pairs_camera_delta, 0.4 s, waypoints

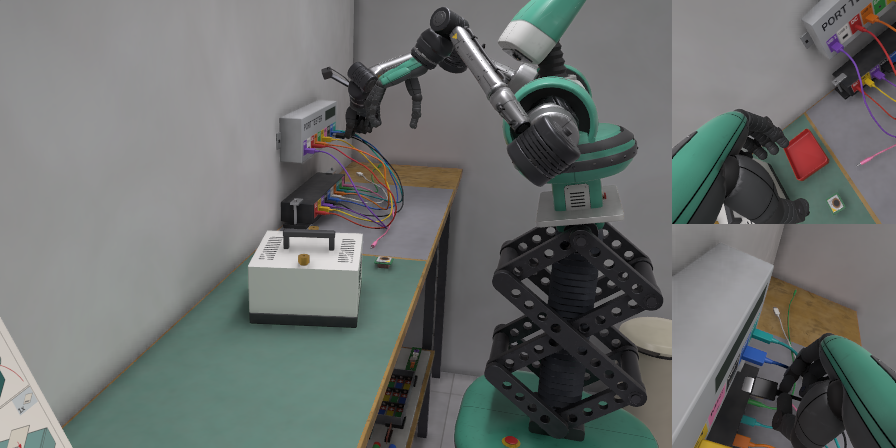R 35 -234 1913, -28 88 38, 35 -28 90, 0, tips 16 37 107, 19 52 109, 7 45 64, -10 43 57, -22 41 52. L 124 -215 1442, -1 95 30, 95 10 -29, 61, tips 15 -9 125, 21 -85 126, 4 -85 125, -12 -86 122, -27 -87 110. Base. Camera 538, 1 -95 -30

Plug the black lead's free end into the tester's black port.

R: position x=-6 y=+0 z=+2 rotation rx=-5.2 ry=+3.0 rz=-1.1 thumb thumb_x=+2 thumb_y=+6 thumb_z=-3 index index_x=+1 index_y=-6 index_z=-4 middle middle_x=+0 middle_y=+0 middle_z=-1 ring ring_x=+0 ring_y=+0 ring_z=-1 little little_x=+0 little_y=+0 little_z=+0 | L: grip=+1 thumb thumb_x=+0 thumb_y=+0 thumb_z=+0 index index_x=+0 index_y=+1 index_z=+0 middle middle_x=+0 middle_y=+0 middle_z=+0 ring ring_x=+0 ring_y=+0 ring_z=+0 little little_x=+0 little_y=+0 little_z=+0 | base forward=+0 left=+0 turn_left=+0.0
